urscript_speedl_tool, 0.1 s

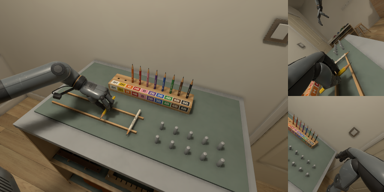R 347 230 168, 0 100 1, 33 0 94, 96, tips 17 -13 122, 29 106 123, 6 107 125, -18 107 121. L -146 502 447, 34 94 1, -91 33 27, 6, tips 17 -36 123, 24 -58 125, 6 -58 125, -13 -41 60. Base. Camera 562, 3 69 73, 100 -4 0

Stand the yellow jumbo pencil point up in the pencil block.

speedl(in_tool([0.000, 0.000, 0.000, 0.00, 0.00, 0.00]), a=5) # right
rq_move(0) # right
set_thumb([0.000, 0.000, 0.000]) # right
set_index([0.000, 0.000, 0.000]) # right
set_middle([0.000, 0.000, 0.000]) # right
set_ring([0.000, 0.000, 0.000]) # right
speedl(in_tool([-0.128, -0.041, -0.098, 0.50, 0.47, -0.88]), a=5) # left
rq_move(255) # left
set_thumb([0.000, 0.000, 0.000]) # left
set_index([0.000, 0.000, 0.000]) # left
set_middle([0.000, 0.000, 0.000]) # left
set_ring([0.000, 0.000, 0.000]) # left
set_base([0.000, 0.000, 0.00])
